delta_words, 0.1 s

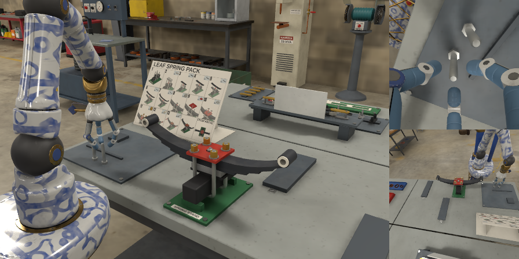R -322 493 1110, 0 100 0, 61 1 79, 36, tips 0 -26 147, 23 13 147, -23 13 146. Base. Camera 1441, -1 38 93, 100 2 0

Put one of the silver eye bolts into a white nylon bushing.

R down 3 tipaway 0 open 1t500500500i500501500m500500500
